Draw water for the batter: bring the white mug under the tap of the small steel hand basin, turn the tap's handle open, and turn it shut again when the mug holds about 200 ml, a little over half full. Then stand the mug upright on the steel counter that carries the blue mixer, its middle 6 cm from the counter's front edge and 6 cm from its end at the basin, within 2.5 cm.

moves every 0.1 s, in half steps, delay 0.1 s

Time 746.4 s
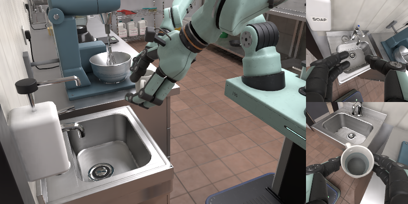C529 R492606499457571444421500561070t500453676i515546678m485547678e576515597 L490569395434569530495456590042t500533676i515469678m485469678e619489385

R530498571e570566575
R532498578e578574574
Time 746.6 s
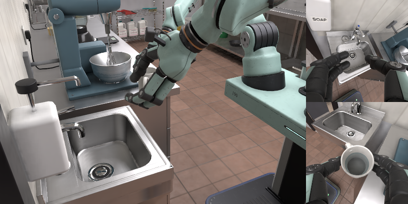C529 R495606506457571444421500561070t500453676i515546678m485547678e584522604 L490569395434569530495456590042t500533676i515469678m485469678e619490385

R534500586e588580570
R537502590
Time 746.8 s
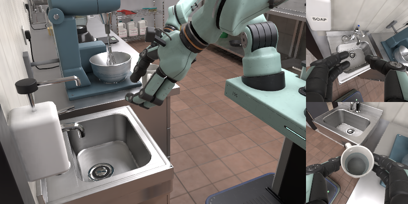C529 R500606517456571444421500561070t500453676i515546678m485547678e594530612 L490569395434569530495456590042t500533676i515469678m485469678e619489385

R537504588
R534508582
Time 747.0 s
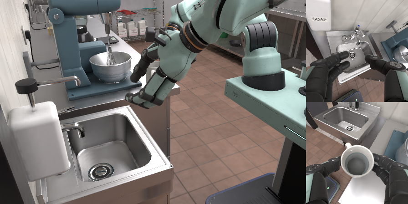C529 R503606524456570444421500561070t500453676i515546678m485547678e604538617 L490569395434569530495456590042t500533676i515469678m485469678e619489385

R530514573
R523520561
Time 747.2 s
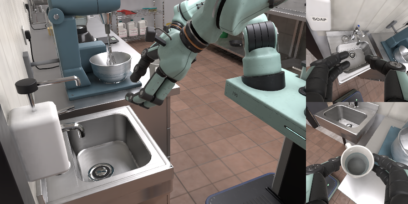C529 R507608534456570444421500561070t500453676i515546678m485547678e613545620 L490569395434569530495456590042t500533676i515469678m485469678e619489385

R516524545
R512524531
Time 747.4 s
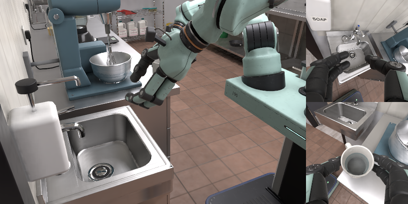C529 R509610539456570444421500561070t500453676i515546678m485547678e617550621 L490569395434569530495456590042t500533676i515469678m485469678e619489385

R509520520
R505516512
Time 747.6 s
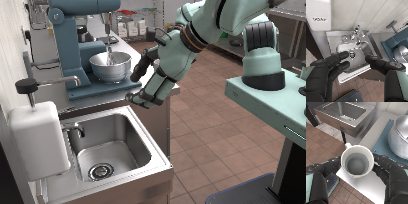C529 R510613542457570444421500561070t500453676i515546678m485547678e619553621 L490569395434569530495456590042t500533676i515469678m485469678e619489385

R502510504
R502504500
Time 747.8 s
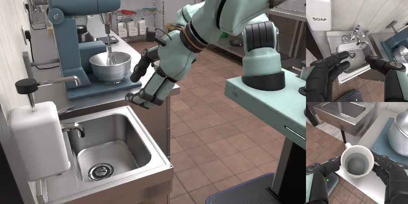C529 R510615543457570444421500561070t500453676i515546678m485547678e619554622 L490569395434569530495457590042t500533676i515469678m485469678e619489385

hold
hold
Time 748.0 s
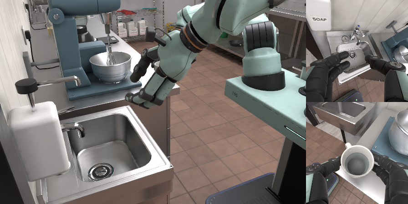C529 R511615542457571444421500561070t500453676i515546678m485547678e619554622 L490569395434569530495457590042t500533676i515469678m485469678e619489385

R500498500
hold
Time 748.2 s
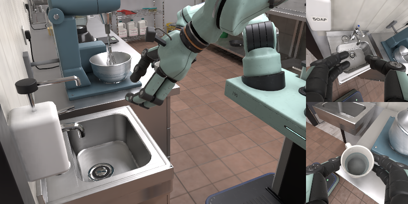C529 R511615542457571444421500561070t500453676i515546678m485547678e619554622 L490569395434569530495457590042t500533676i515469678m485469678e619489385

hold
R502502500
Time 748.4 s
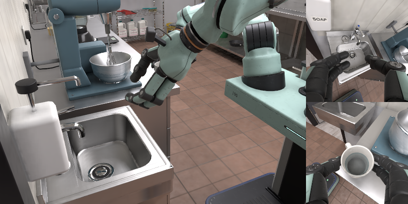C529 R511615542457571444421500561070t500453676i515546678m485547678e619554622 L490569395434569530495457590042t500533676i515469678m485469678e619489385

R502504500
R500506500
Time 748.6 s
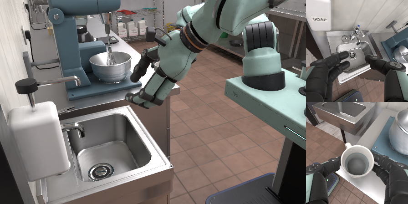C529 R511616542457571444421500561070t500453676i515546678m485547678e619554622 L490569395434569530495456590042t500533676i515469678m485469678e619489385

R500506500
R500508502
